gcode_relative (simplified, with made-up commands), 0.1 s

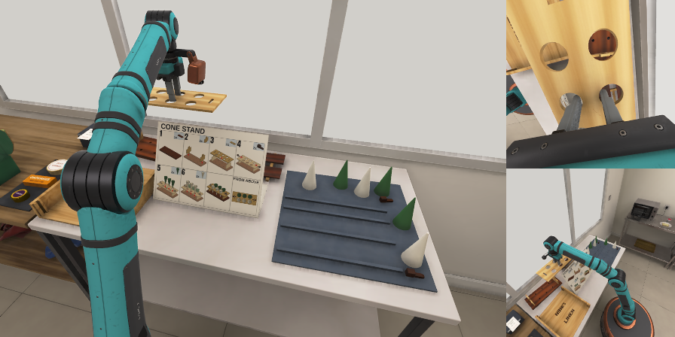R 803 167 326, 0 -1 -100, 100 -1 0, 33. Camera -16 -319 700, 77 18 -61, 24 -97 1

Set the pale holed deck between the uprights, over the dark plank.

G91 G1 X10.3 Y21.6 Z-4.7 A0.1 B-0.4 C-1.0 S21.3
